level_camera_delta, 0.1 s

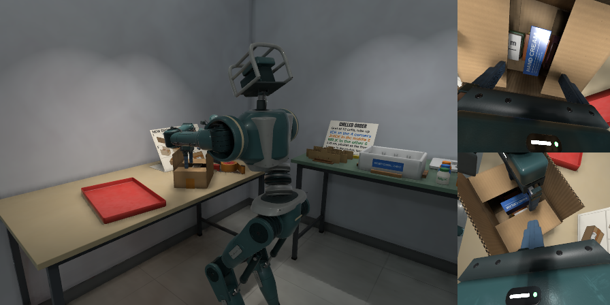R -186 372 1654, -44 74 -50, -87 -23 43, 0. L -236 443 1536, 0 100 -1, -8 -1 -100, 110. Base. Camera 552, 0 24 97, 100 0 0

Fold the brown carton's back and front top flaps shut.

R544464504500501500500 L500503501501500500499 B500500500
